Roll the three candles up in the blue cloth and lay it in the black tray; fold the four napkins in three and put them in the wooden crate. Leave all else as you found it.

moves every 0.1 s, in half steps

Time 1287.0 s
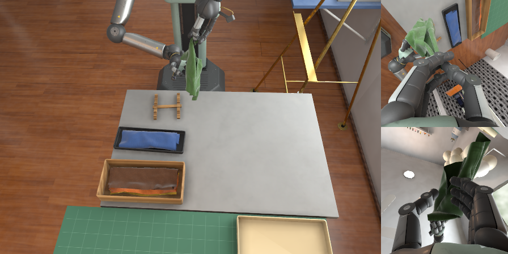C558 R484731466524473407587548509022t500479645i523519646m500519646r477519647e397737550 L498674459458587475456456422000t500503643i523508643m500491650r477507643e562630545

R503492488
R503492488
R503492488
R503494488
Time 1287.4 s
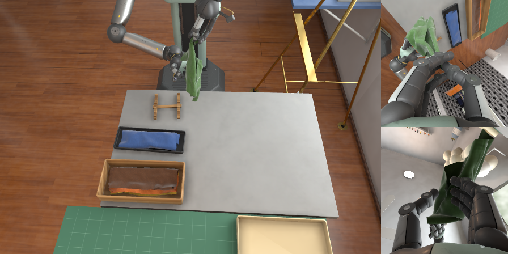C558 R485730463524473407587548509022t500480645i523519646m500519646r477519647e398736549 L498674459458587475456456422000t500503643i523508643m500491650r477507643e562630545

R503494488
R503494488i500499500
R503492488
R503492490
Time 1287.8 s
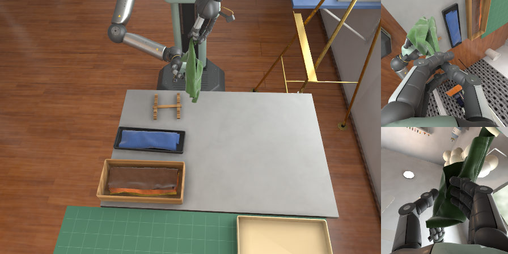C558 R486729459524473407587548509022t500480645i523519646m500519646r477519647e399735548 L498674459458587475456456422000t500503643i523508643m500491650r477507643e562630545

R504494492
R502496494
R502496496
hold
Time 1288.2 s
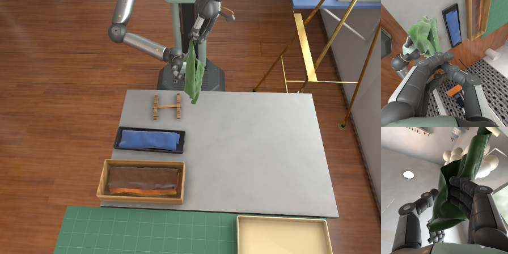C558 R486728458524473407587548509022t500480645i523518646m500519646r477519647e400735547 L498674459458587475456456422000t500503643i523508643m500491650r477507643e562630545

hold
hold
hold
hold
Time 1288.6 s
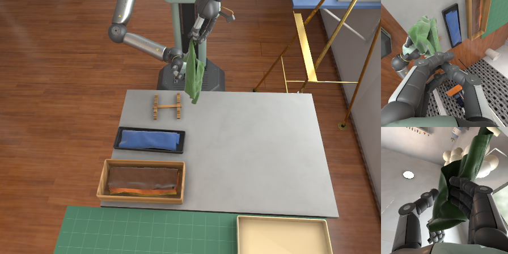C558 R486728458524473407587548509022t500480645i523518646m500519646r477519647e400735547 L498674459458587475456456422000t500503643i523508643m500491650r477507643e562630545

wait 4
Rt500503500i500497500m500497500r500496500
Rt500505500i500496500m500496500r500495500
R500498500i500496500m500495500r500495500
Rt500505500i500496500m500495500r500494500
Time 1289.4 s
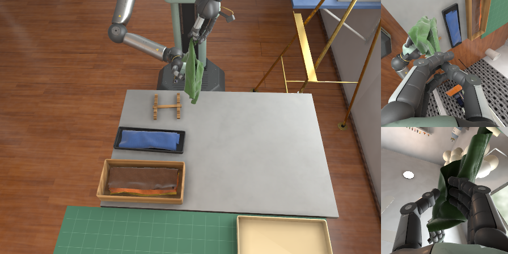C558 R486728458524473407587548509015t500483645i523515646m500516646r477515647e400735547 L498674459458587475456456422000t500503643i523508643m500491650r477507643e562630545

Rt500505500i500496500m500495500r500495500
Rt500505500i500496500m500495500r500494500
Rt500505500i500495500m500495500r500494500
Rt500505500i500495500m500495500r500494500
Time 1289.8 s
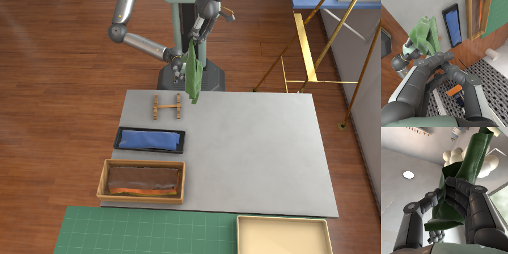C558 R487728457524473407587548509004t500488645i523511646m500510647r477509647e400735547 L498674459458587475456456422000t500503643i523508643m500491650r477507643e562630545

Rt500505500i500495500m500495500r500494500
Rt500505500i500495500m500495500r500494500
Rt500505500i500495500m500494500r500495500
Rt500506499i500495500m500493499
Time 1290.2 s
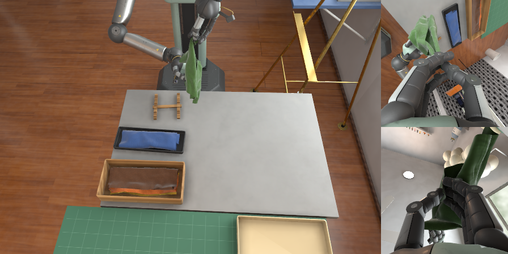C558 R487728457524473407587548509000t500491646i523505647m500508648r477502647e400735547 L498674459458587475456456422000t500503643i523508643m500491650r477507643e562630545

Rt500503499i500497500m500497499
Rt500509496i500497499m500493497r500496498
Rt500515492i500495497m500489495r500493496
Rt500519490i500493496m500487494r500492496
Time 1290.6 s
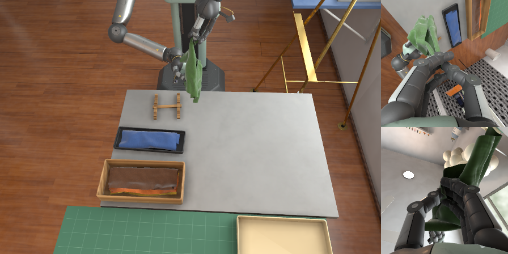C558 R487728457524473407587548509000t500492646i523501646m500508648r477498645e400735547 L498674459458587475456456422000t500503643i523508643m500491650r477507643e562630545

hold
R500498502
R502498502
Rm500484494
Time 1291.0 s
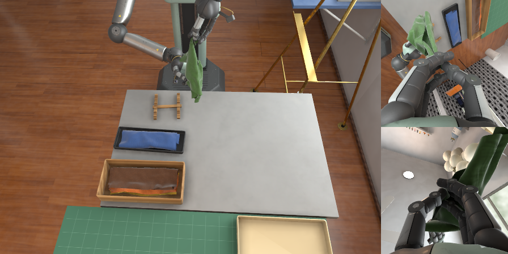C558 R487728457524473407587548509000t500496644i523495643m500511649r477493643e400735547 L498674459458587475456456422000t500503643i523508643m500491650r477507643e562630545

R502498500
hold
hold
hold
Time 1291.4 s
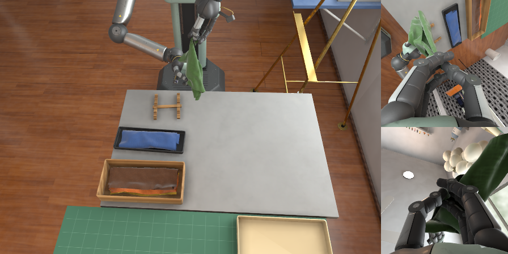C558 R487728457524473407587548509000t500496644i523495643m500511649r477493643e400735547 L498674459458587475456456422000t500503643i523508643m500491650r477507643e562630545

hold
hold
hold
hold
